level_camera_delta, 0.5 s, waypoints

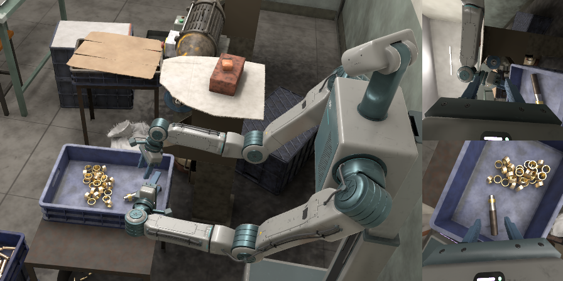R -155 1350 1220, -28 95 -14, -44 0 90, 52. L -89 1234 1066, 23 14 96, -2 99 -14, 56. Camera 2103, 6 69 72, 100 -8 0

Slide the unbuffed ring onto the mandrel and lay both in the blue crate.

R500496499500500500500 L500500500
